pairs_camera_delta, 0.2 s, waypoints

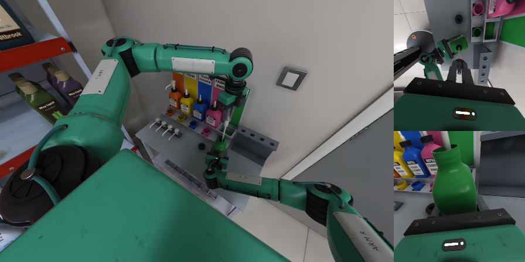R 128 101 769, 29 -51 81, 95 23 -20, 62. L 127 -63 562, 0 65 76, 77 -48 41, 13. Base. Camera 735, 0 -65 -76

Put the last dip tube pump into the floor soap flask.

R: position x=+0 y=+0 z=+1 rotation rx=-0.1 ry=+0.0 rz=+0.0 grip=-5 | L: position x=+0 y=+30 z=+35 rotation rx=+0.1 ry=+0.1 rz=+0.0 grip=-4 | base forward=+0 left=+0 turn_left=+0.0
